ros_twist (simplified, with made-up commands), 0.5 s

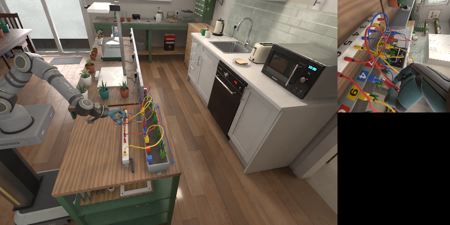R 633 -150 989, 63 -38 -68, 54 84 3, 1, tips 15 29 90, 15 48 91, 6 37 53. Base. Camera 665 -833 1595, 22 75 -63, 97 -24 6

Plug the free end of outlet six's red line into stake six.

twist: {linear: {x: 0.168, y: -0.169, z: -0.062}, angular: {x: -0.33, y: -0.51, z: 0.01}}
gripper: {position: 0.000}
thumb: {thumb_x: 0.000, thumb_y: 0.000, thumb_z: 0.000}
index: {index_x: 0.000, index_y: 0.000, index_z: 0.000}
middle: {middle_x: 0.000, middle_y: 0.000, middle_z: 0.000}
cmd_vel: {linear: {x: 0.000, y: 0.000}, angular: {z: 0.000}}
